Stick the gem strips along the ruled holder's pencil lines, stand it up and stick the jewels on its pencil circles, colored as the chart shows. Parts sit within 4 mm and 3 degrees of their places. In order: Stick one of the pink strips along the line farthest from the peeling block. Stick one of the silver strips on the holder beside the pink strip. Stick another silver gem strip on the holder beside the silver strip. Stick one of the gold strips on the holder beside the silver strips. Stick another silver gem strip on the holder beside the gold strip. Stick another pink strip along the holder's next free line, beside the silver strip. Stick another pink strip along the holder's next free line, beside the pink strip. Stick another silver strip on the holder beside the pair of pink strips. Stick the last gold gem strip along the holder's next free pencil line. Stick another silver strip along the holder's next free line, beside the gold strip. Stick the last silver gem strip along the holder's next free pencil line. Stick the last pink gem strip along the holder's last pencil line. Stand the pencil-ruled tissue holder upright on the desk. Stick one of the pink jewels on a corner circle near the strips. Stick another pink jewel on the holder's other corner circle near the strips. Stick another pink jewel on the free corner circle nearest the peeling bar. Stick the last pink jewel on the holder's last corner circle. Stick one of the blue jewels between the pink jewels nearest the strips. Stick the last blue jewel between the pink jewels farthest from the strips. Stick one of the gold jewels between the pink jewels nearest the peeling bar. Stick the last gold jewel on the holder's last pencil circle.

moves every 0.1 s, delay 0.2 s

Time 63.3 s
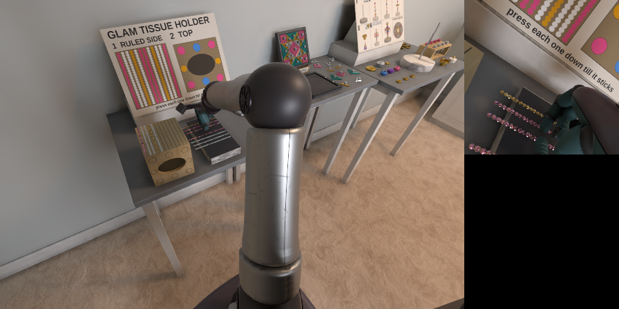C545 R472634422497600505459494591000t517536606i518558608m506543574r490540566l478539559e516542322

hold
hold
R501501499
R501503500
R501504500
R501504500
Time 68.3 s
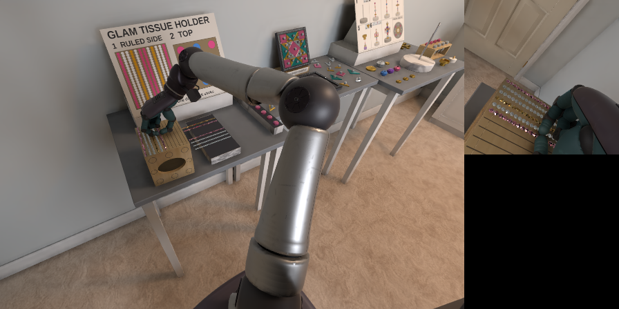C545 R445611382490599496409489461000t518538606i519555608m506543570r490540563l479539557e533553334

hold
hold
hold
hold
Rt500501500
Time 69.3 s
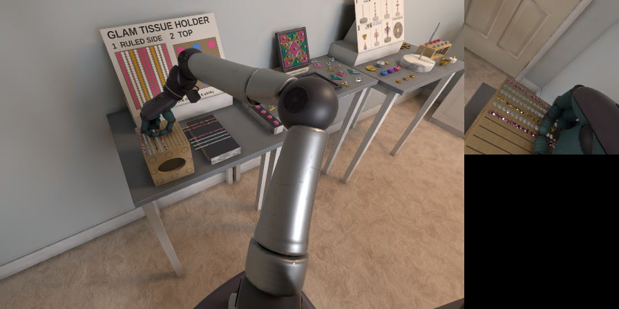C545 R445611382490599496409490460000t518537606i519555608m506543570r490540563l479539557e533554334

Rt500501500
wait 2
R501498499501500499500i499501501
R502496500501501498500
R504495501503502493500i499501501
R507495502505503488500i500501500m500500501r500500501l500500501
R507496501506503487500m500500502r500500502l500500502
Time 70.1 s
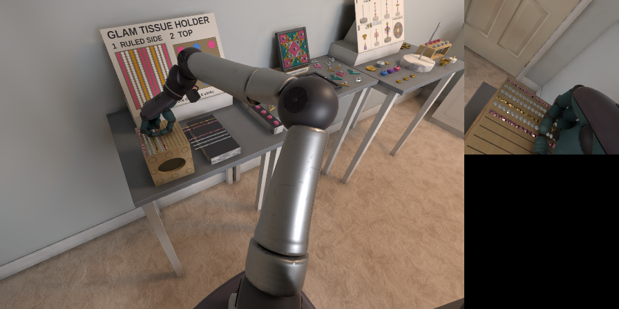C545 R445611382492600496409491460000t518537606i518557608m506543570r490540563l479539557e533553334

R506498501505503489500t500499500
R504500501m500500502r500500502l500500502
R502502500m500500502
R501503500
R501504499
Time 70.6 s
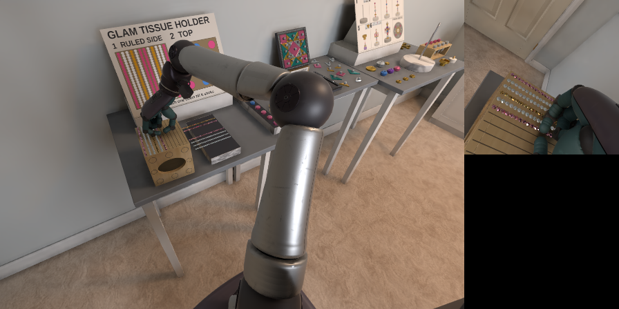C545 R448610383506600502407506464000t518536606i518558608m507543572r490540565l478539559e528549331

hold
R501503499
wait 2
R501498499
R502493500500501499500i500501501
R505488504500506500500
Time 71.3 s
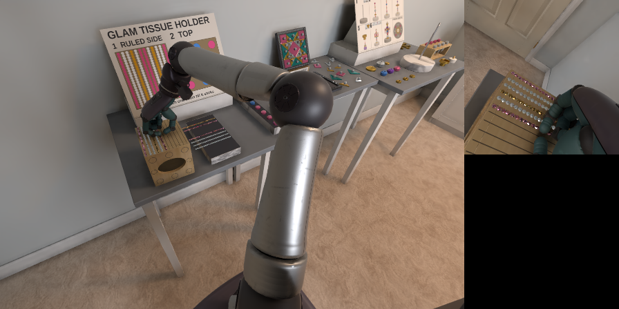C545 R448611383506600503407506464000t518536606i519557607m507543573r490540566l478539559e528549331

R509483510501512501500
R516480519501521502500
R521479527501529503500
R524482532501534503500
R525488535502537503500m500500501
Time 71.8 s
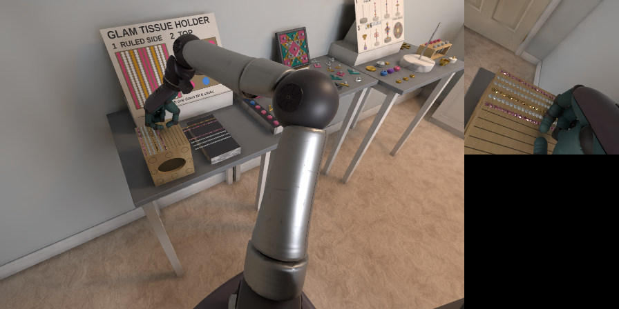C545 R451606387506600502403506478000t518536606i519558608m507543574r490540566l478539559e529547328

R525497536502537503500
R525505537502538503500
R523514537502537504500
R522522538502538504500
R520531537502538504500
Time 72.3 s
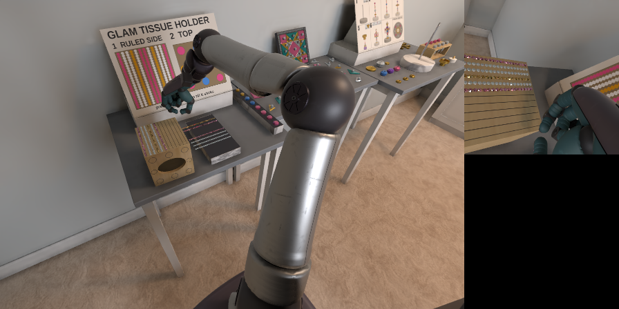C545 R460604401502600502404502528000t518536606i519558608m507543574r490540566l478539559e530543321

R518538537502538503500
R516546536502537503500
R514551534502536503500
R512551530502533503500
R508545525502528502500
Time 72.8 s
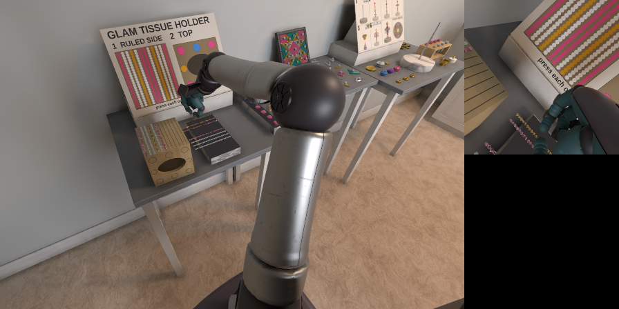C545 R467617417499600503430497572000t518536606i519558608m507543574r490540566l478539559e527542320

R506536518502521501500
R503526512502515501500
R502516507
hold
hold
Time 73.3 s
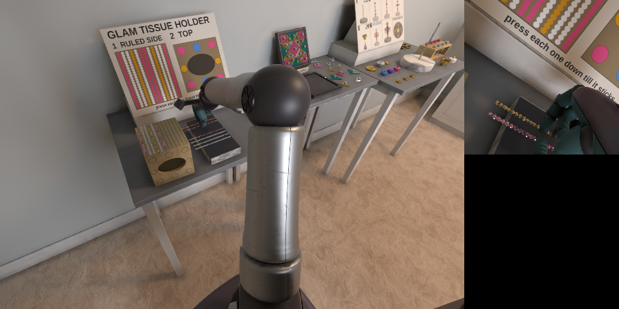C545 R470633425497600505457494590000t518536606i519558608m507543574r490540566l478539559e517544325

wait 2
R500500499
hold
R501502499
R501504499
R501505499
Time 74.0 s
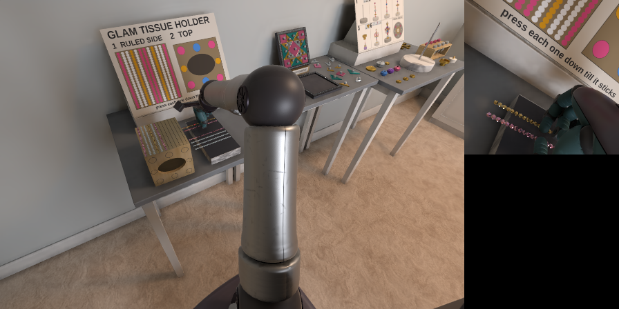C545 R470634426497600506459494591000t518536606i519558608m507543574r490540566l478539559e515545326

R501504499
R500504499
R500503499
R500502499
hold
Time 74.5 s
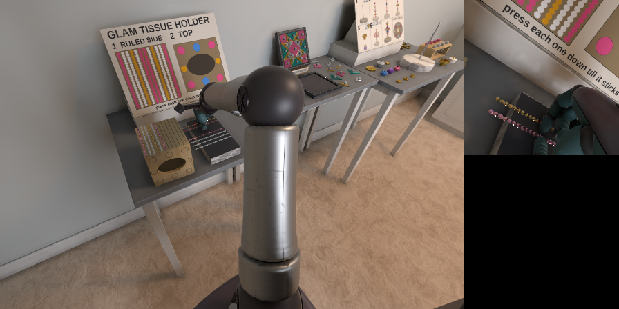C545 R470636426497600506459494591000t518536606i519558608m507543574r490540566l478539559e515545326

hold
Rt500504500i500495500
hold
Ri500495500
Rt500503501i500501500
Rt500500499i500498499m500500499l501500499
R501500498m500500498r500500498
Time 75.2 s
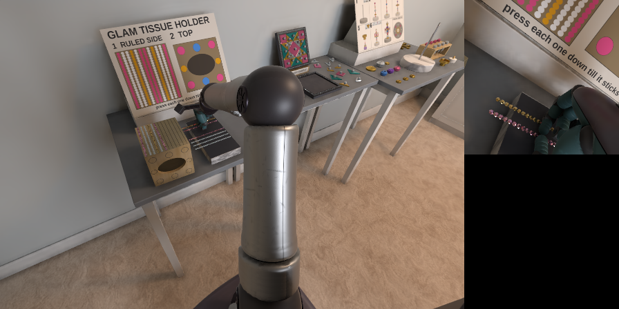C545 R470636426497600506459493591000t518539607i519556608m507543574r490540566l478539559e515546327

R501498499m500500497l500500498
R501496499r500500498
R502490498500497500500m500500498r500501498l500500498
R504483496500492500500
R507472492500484500500
R510461486500475501500
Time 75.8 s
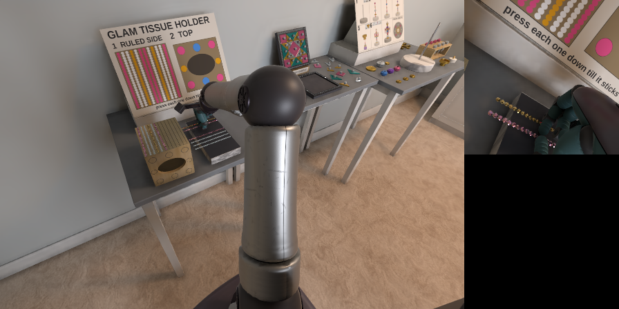C545 R470635426497600505458494590000t517538606i519554608m507543571r490541563l479539557e516545326

R509453482501468501500
R507449478501464502500e551505495
R502449474501462502500e543507497
R497451470500461502500e534509499
R491456466500461502500
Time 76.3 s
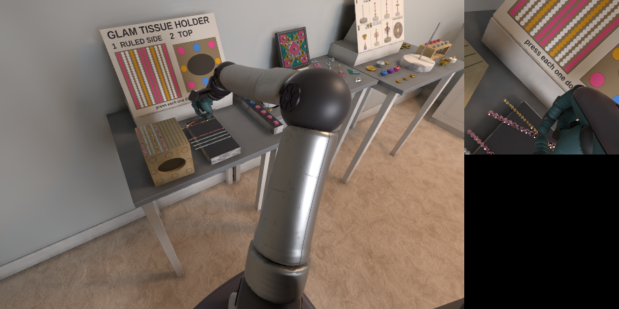C545 R473620420495600505428493569000t517538606i519554608m507543571r491541562l479539556e531545324

R485460463500461502500
R479468460500462502500
R473475457500462501500
R466486453500462501500
R460498451500461501500
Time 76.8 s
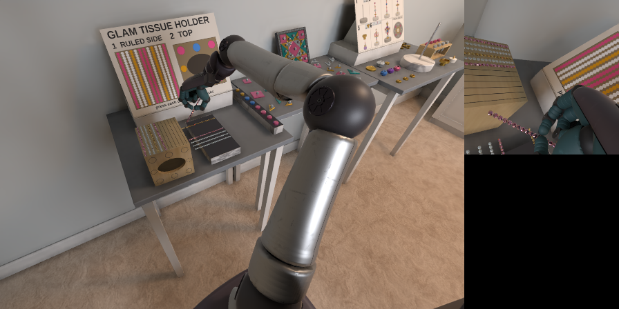C545 R468604406491600502403491525000t517538606i519554608m507543571r490541562l479539556e540548324

R459508453500464501500
R462517458500469501500
R470520466500475501500
R478519476500482501500
R486514484499488501500
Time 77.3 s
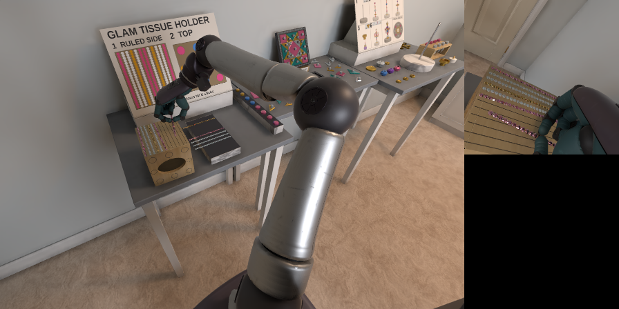C545 R453605389491600498403490477000t517538606i519554608m507543571r490541562l479539556e538551330

R492508491
hold
hold
hold
hold
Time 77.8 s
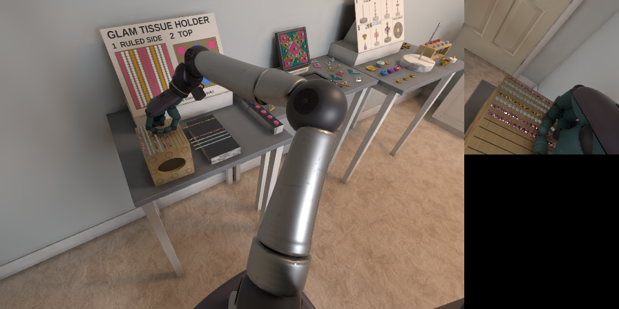C545 R448610384490599496407489464000t517538606i519554608m507543571r491541562l479539556e537554334

R499501499
R498502498
R497503497
R498503497
R499503498
hold
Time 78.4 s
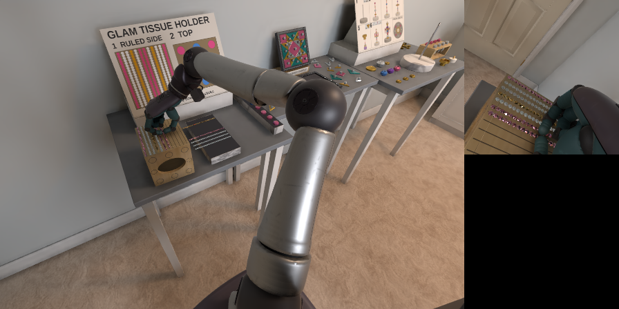C545 R447611383490599496407489464000t517538606i519554608m507543571r491541562l479539556e536554334

hold
hold
hold
Rt500502499
Rt500501500i500499500
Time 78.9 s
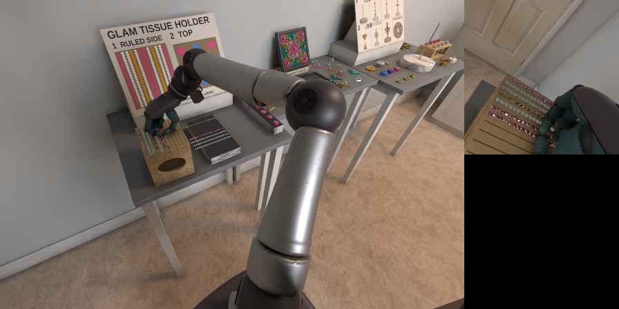C545 R447611383490599496407489464000t517537606i519554608m507543571r490541562l479539556e536555334

Rt500499500i500501500
Rt500498500i500502500
hold
Rt500499500
Rt500501500
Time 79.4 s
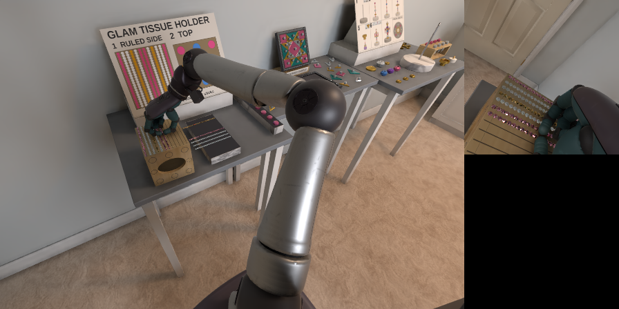C545 R447611383490599496407489464000t517536606i519555607m507543571r491541562l479539556e536555334

Rt500501500
Ri499501501
hold
Ri499502501
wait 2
R501498499501500499500
R502496500502500497500
R504495501503500492500
R506495502505500488500i500501500m500500501r500500501l500500501
R507496502505500487500m500500502r500500502l500500502
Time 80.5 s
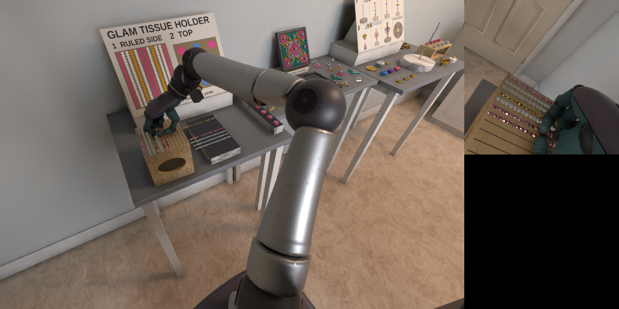C545 R448611383492600497407491464000t517537606i518557608m507543571r491541562l479539556e536554334

R506498502504500489500
R504500501503500493500m500500502r500500502l500500502
R502502500
R501503499
R501504499m499501501r500499501
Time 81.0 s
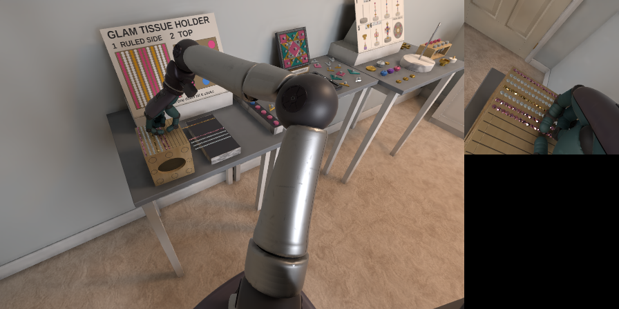C545 R450610384506600502407506464000t517537606i518558608m507543573r491541565l479539559e531551332

R501503499
R501503499t500499500
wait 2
R501498499
R502493500500501500500
R506488502500506500500
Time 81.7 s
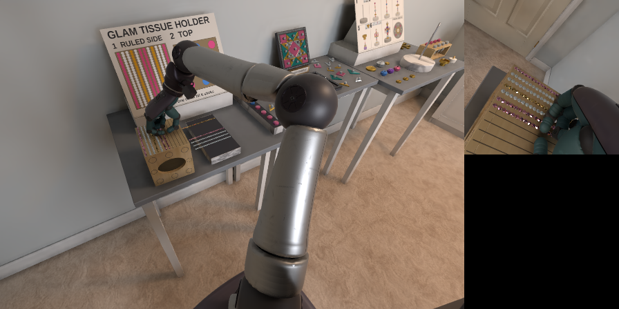C545 R450611385506600503407507464000t517536606i519558607m506544574r491540566l479539559e531551332

R511484505501512501500
R520481509501521502500
R527481512501529503500
R531484514501534503500
R532490515501537503500
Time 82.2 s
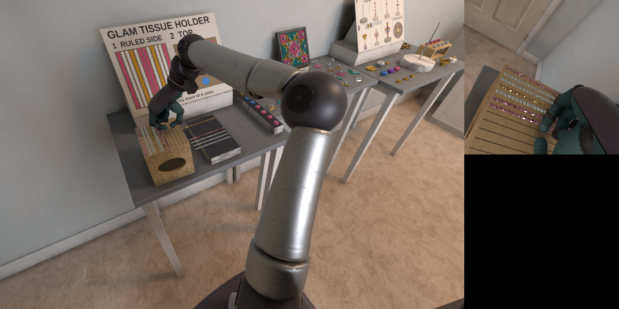C545 R454606386506600502403506478000t517536606i518558608m506544574r491540566l479539559e532548328

R533498516502537503500e509481463
R533506516502538504500
R533515515502538504500
R531523514502538504500
R530531514502537503500
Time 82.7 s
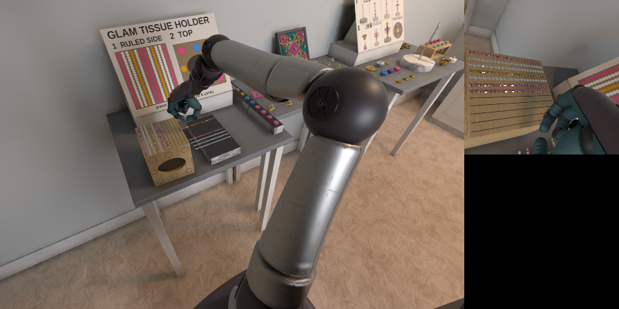C545 R466604393502600502404501528001t517536606i518558608m506544574r491540566l479539559e537540314

R529538513502537503500
R528545513502538503500
R527549512502537503500
R522548510502533503500
R518543507502528502500
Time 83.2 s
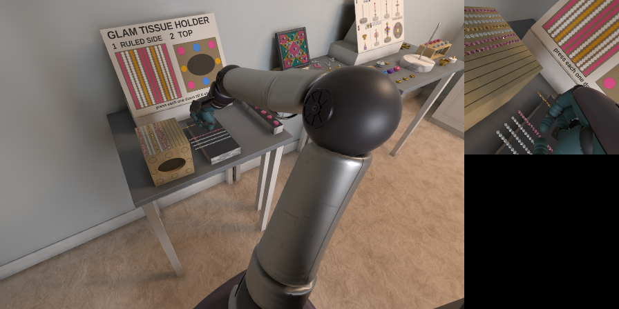C545 R478619399499600503430497572001t517536606i518558608m506544574r491540566l479539559e533536305

R513533505501521502500
R509524503501515501500
R506514502
hold
hold
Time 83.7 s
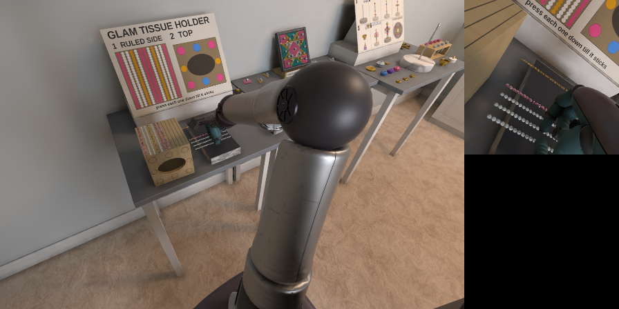C545 R484633402497600505458494590001t517536606i518558608m506544574r491540566l479539559e526535306

hold
R500500499
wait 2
R501501499
R501503499
R501505499
